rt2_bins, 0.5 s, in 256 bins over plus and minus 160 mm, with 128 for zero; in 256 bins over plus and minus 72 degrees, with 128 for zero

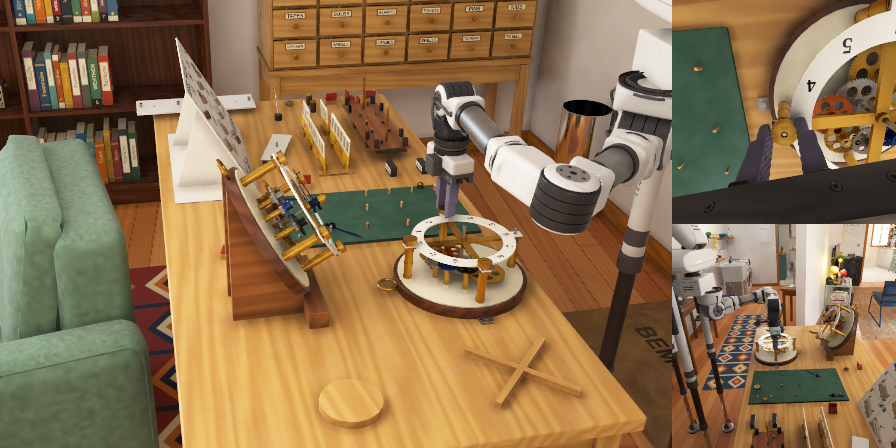R 576 -101 110, 0 1 -100, -21 98 1, 25. Base. Camera 1021 1296 848, -14 -87 -48, -99 15 2

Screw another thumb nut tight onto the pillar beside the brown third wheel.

0 128 128 128 128 128 128 161 128 128 128
